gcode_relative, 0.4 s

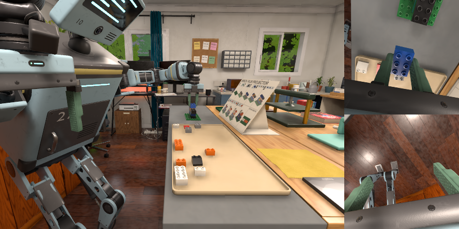R 404 -299 1002, -1 1 -100, 0 -100 -1, 110. L 403 509 920, -1 0 -100, 90 43 -1, 30. Base. Camera 689 -438 1097, -39 89 -24, 91 41 1

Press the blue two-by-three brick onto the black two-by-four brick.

T2 G91 G1 X-22.8 Y81.7 Z-1.4 A-0.3 B0.0 C-0.6 S0.3
